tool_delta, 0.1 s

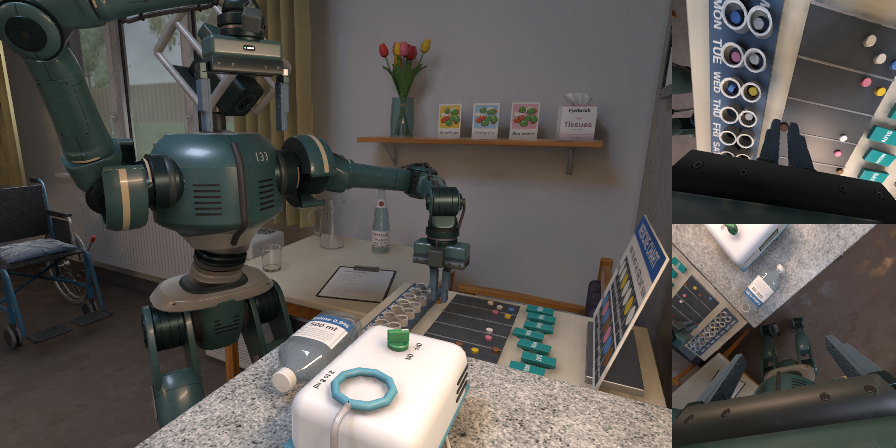R -138 2 693, 0 100 0, -83 0 -56, 110. L 227 370 900, 1 100 0, 86 -1 -51, 12. Base. Camera 1287, 0 23 97, 100 0 0

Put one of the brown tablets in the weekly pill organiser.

R500500500 L495454502501500500488 B500500500
